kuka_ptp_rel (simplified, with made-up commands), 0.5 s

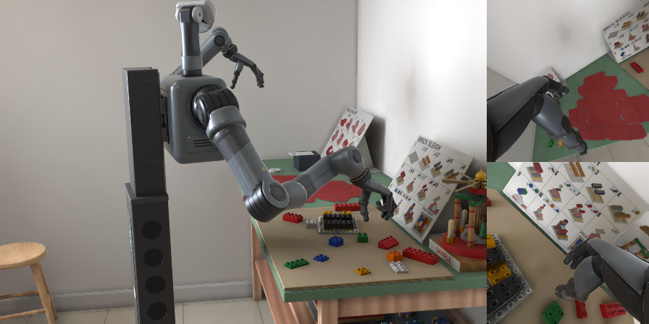R joints 12 38 -31 111 14 -70 44, 569 -206 77, 1 1 -100, 100 -1 1, 46, tips 17 15 124, 26 78 125, 6 78 124, -13 40 67. L joints -28 73 70 126 93 -96 15, 363 486 447, 0 0 -100, -100 0 0, 96, tips 17 13 122, 29 -106 123, 6 -107 125, -18 -107 121. Torso joints 680. Base. Camera -284 -1769 629, 26 94 -21, 96 -27 -3

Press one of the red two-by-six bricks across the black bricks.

R: PTP_REL {A1 -2.04, A2 13.95, A3 9.19, A4 -6.25, A5 27.28, A6 13.60, A7 -26.53}
R: GRIP(46.3)
